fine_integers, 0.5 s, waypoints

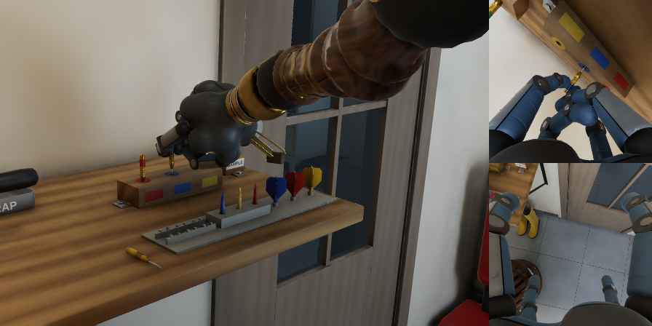R 591 -310 250, 56 31 -77, -5 -91 -41, 195, tips 0 -110 179, 109 0 179, 0 109 179, -109 0 179. L 734 232 81, 80 30 -52, -50 -16 -85, 0, tips 0 -20 148, 14 0 180, 0 24 106, -13 0 179. Base. Camera -262 566 363, 87 -41 -28, -41 -91 4
59142,-30970,24974,-26321,2397,-7880,19540,0,-10961,17892,10938,2,17899,0,10944,17896,-10937,2,17900,73362,23172,8126,-17924,12841,-6891,0,0,-1981,14821,1385,16,18021,0,2386,10573,-1253,41,17948,0,0,0

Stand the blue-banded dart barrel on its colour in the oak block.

59131,-30966,24984,-26333,2392,-7890,19540,0,-10955,17894,10936,2,17900,0,10936,17900,-10935,2,17900,73218,23103,6796,-18359,13142,-6610,0,0,-2185,14444,1259,0,17886,0,2419,10812,-1091,103,17885,-6,11,2
